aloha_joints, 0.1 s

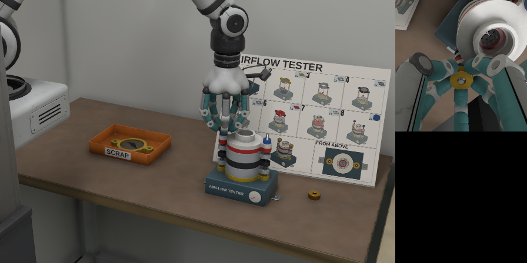R joints 49 29 110 0 41 146, 389 -379 163, 0 0 -100, -97 25 0, 23, tips 0 -19 146, 19 -6 147, 11 16 146, -12 15 146, -18 -6 147. Torso joints 736. Camera -783 -766 690, 85 33 -40, 37 -93 2
[0.856, 0.504, 1.914, -0.002, 0.724, 2.542, 0.14, 0.000, -0.019, 0.146, 0.019, -0.006, 0.147, 0.011, 0.016, 0.146, -0.012, 0.015, 0.146, -0.018, -0.006, 0.147, 0.736]

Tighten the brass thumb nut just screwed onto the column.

[0.857, 0.503, 1.912, 0.000, 0.728, 2.789, 0.15, 0.000, -0.020, 0.146, 0.020, -0.005, 0.146, 0.011, 0.017, 0.146, -0.012, 0.016, 0.146, -0.019, -0.006, 0.147, 0.736]
